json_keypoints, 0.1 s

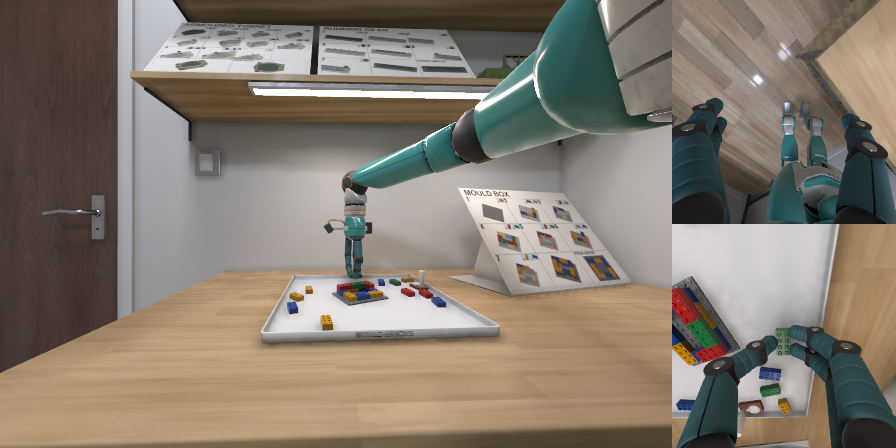R 542 -532 35, 1 -1 -100, 77 -63 1, 12, tips 0 -16 145, 12 14 147, -12 13 146. L 470 156 219, 0 0 -100, 0 -100 0, 126, tips 0 75 145, 12 -74 147, -12 -74 147. Base. Head -46 0. Camera 158 -65 161, 70 -72 0, -72 -70 0
{"right": {"points": [540.8, -531.7, 155.0, 529.7, -522.3, 34.9, 554.3, -542.5, 35.2], "thumb": [0.0, -15.7, 145.0], "index": [11.5, 13.6, 146.6], "middle": [-11.5, 12.8, 146.5]}, "left": {"points": [470.0, 155.7, 339.2, 470.0, 82.6, 219.2, 470.0, 228.7, 219.2], "thumb": [0.0, 75.1, 145.4], "index": [11.5, -74.1, 146.5], "middle": [-11.5, -74.1, 146.5]}, "base": [0.0, 0.0, 0.000], "head": [-0.800, -0.001]}

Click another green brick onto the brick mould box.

{"right": {"points": [535.1, -523.7, 166.6, 527.8, -519.0, 46.5, 544.8, -529.4, 46.8], "thumb": [0.0, -9.4, 142.5], "index": [11.5, 9.8, 145.1], "middle": [-11.5, 8.4, 145.0]}, "left": {"points": [470.0, 155.8, 339.1, 470.1, 82.6, 219.2, 469.9, 228.7, 219.1]}, "base": [-0.1, 0.1, 0.000], "head": [-0.798, -0.001]}
